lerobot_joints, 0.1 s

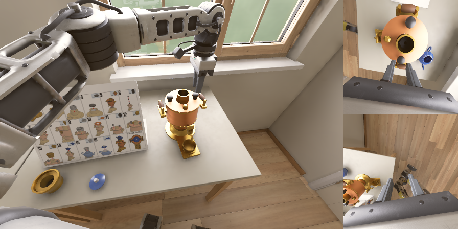R joints 0 125 17 119 -52 87 80, 319 -320 364, 0 0 -100, -73 -68 0, 42. L joints 100 2 -96 54 -79 91 160, 538 -2 251, 1 1 -100, 95 31 1, 29. Torso joints 400. Base. Head 11 46. Camera 119 15 524, 68 13 -72, 19 -98 0
{"right_j1.pos": 0.0, "right_j2.pos": 124.6, "right_j3.pos": 17.1, "right_j4.pos": 118.7, "right_j5.pos": -51.7, "right_j6.pos": 86.6, "right_j7.pos": 80.1, "right_grip.pos": 38, "left_j1.pos": 99.6, "left_j2.pos": 1.8, "left_j3.pos": -96.1, "left_j4.pos": 54.1, "left_j5.pos": -79.3, "left_j6.pos": 91.0, "left_j7.pos": 160.3, "left_grip.pos": 27, "t1.pos": 400.2, "forward.pos": 0.0, "left.pos": 0.0, "turn_left.pos": 0.0, "pan.pos": 10.9, "tilt.pos": 46.2}

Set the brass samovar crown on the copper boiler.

{"right_j1.pos": 0.0, "right_j2.pos": 124.6, "right_j3.pos": 17.1, "right_j4.pos": 118.7, "right_j5.pos": -51.7, "right_j6.pos": 86.6, "right_j7.pos": 80.1, "right_grip.pos": 38, "left_j1.pos": 98.5, "left_j2.pos": 2.0, "left_j3.pos": -96.7, "left_j4.pos": 54.7, "left_j5.pos": -79.9, "left_j6.pos": 89.8, "left_j7.pos": 160.5, "left_grip.pos": 27, "t1.pos": 400.2, "forward.pos": 0.1, "left.pos": 0.0, "turn_left.pos": 0.0, "pan.pos": 10.9, "tilt.pos": 46.2}
